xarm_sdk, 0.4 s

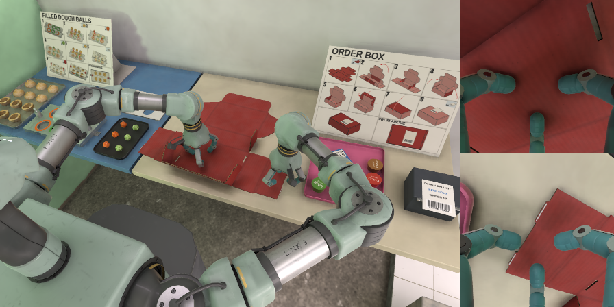R 522 -258 824, 1 9 -100, 6 99 9, 40, tips 0 -28 133, 24 15 132, -24 14 133. L 543 39 805, 0 -2 -100, 6 100 -2, 52, tips 0 34 134, 30 -18 135, -29 -17 135. Base. Camera -16 -370 1593, 58 30 -76, 37 -92 -8
right.set_servo_cartesian([522.2, -257.9, 824.4, 174.8, 0.0, 176.8])
right.set_gripper_position(237)
right.move_thumb(0.0, -27.6, 132.7)
right.move_index(24.4, 14.5, 132.3)
right.move_middle(-24.0, 13.6, 132.9)
left.set_servo_cartesian([543.3, 39.1, 804.6, -178.9, 0.3, 176.4])
left.set_gripper_position(310)
left.move_thumb(0.0, 33.5, 133.8)
left.move_index(29.5, -17.6, 134.5)
left.move_middle(-29.3, -17.2, 134.7)
base.move(0.0, 0.0, 0.0)

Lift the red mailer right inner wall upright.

right.set_servo_cartesian([525.7, -254.9, 807.7, 174.8, -0.1, 177.2])
right.set_gripper_position(239)
right.move_thumb(0.0, -28.2, 132.7)
right.move_index(24.5, 14.5, 132.2)
right.move_middle(-24.3, 13.7, 133.0)
left.set_servo_cartesian([542.0, 39.3, 781.0, -180.0, -0.2, 176.3])
left.set_gripper_position(437)
left.move_thumb(0.0, 33.2, 134.5)
left.move_index(37.8, -25.8, 142.4)
left.move_middle(-45.3, -29.2, 140.7)
base.move(0.0, 0.2, 0.0)
